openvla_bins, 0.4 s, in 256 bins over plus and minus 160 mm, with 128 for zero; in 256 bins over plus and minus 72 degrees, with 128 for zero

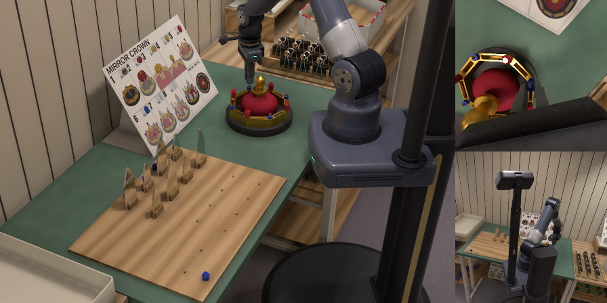R 71 -240 2067, 1 81 58, -27 -56 78, 17. Base. Camera 1119, -1 -81 -59

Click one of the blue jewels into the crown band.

129 136 135 128 128 128 0 128 128 128
